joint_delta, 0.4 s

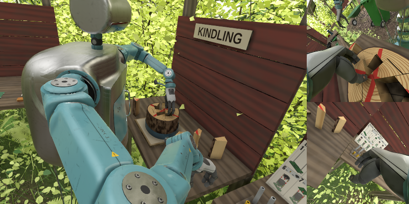R joints 92 56 -111 126 37 -55 71, 436 -189 977, 0 -2 -100, 95 32 0, 39, tips 15 20 125, 21 74 126, 4 73 125. L joints 77 84 -96 115 112 -46 -59, 348 315 970, -2 0 -100, -28 96 0, 48, tips 15 -15 124, 21 -77 125, 4 -78 125. Torso joints 386. Base. Camera 252 -592 1487, 0 89 -46, 100 4 8

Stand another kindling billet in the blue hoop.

R500500500500500500500501t500500500i500500500m500500500 L490494496493498512493485t500492499i500505499m500503499 B500500500
